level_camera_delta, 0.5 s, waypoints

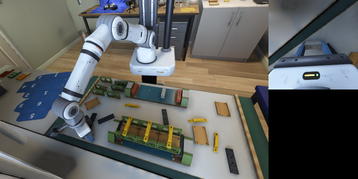R -278 567 265, 0 100 0, -65 0 76, 54. Camera 599, -7 72 70, 100 10 0

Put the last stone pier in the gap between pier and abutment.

R505473504500503500491
